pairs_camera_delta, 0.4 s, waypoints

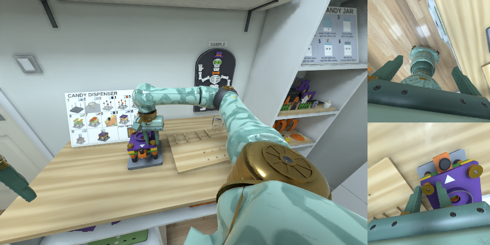R -139 84 545, 0 85 53, -100 2 -3, 32. L -281 140 151, 0 85 53, 51 -45 73, 110. Base. Head -60 32. Camera 483, 0 -85 -53

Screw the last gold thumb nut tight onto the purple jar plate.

R: position x=+0 y=+0 z=+0 rotation rx=-0.2 ry=-33.6 rz=-20.6 grip=-17 | L: position x=+0 y=+0 z=+0 | base forward=+0 left=+0 turn_left=+0.0
